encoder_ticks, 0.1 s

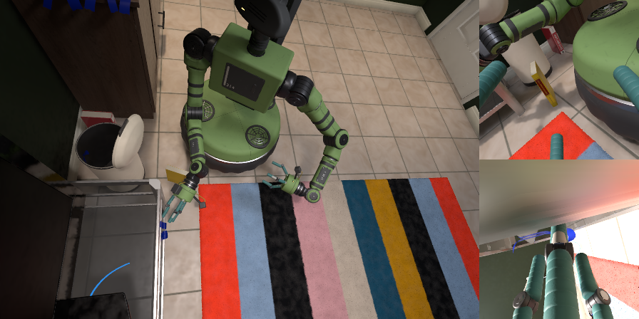R joints 19 -7 -30 75 -54 -43 127, 652 -45 281, 95 -10 -29, -30 -40 -86, 38. L joints -10 61 -16 83 -34 91 -114, 295 261 310, -9 -99 -7, -100 8 5, 102. Torso joints 164. Camera 785 84 1318, -44 3 -90, -36 91 21
2269,1969,1708,2904,1430,1562,3487,38,1938,2738,1866,2997,1663,3080,752,102,164

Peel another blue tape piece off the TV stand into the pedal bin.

2314,1961,1722,2822,1415,1596,3524,38,1939,2737,1866,2996,1663,3080,752,102,164
